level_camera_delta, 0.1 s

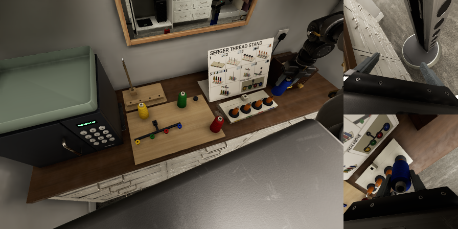R 584 541 540, 0 100 0, 99 0 -17, 48. L -214 712 -78, 65 75 17, -39 51 -77, 110. Base. Head -22 57. Camera 1621, 0 84 54, 100 0 0

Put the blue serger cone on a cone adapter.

R500504500500500500490 L500500500 B500500500 E501500
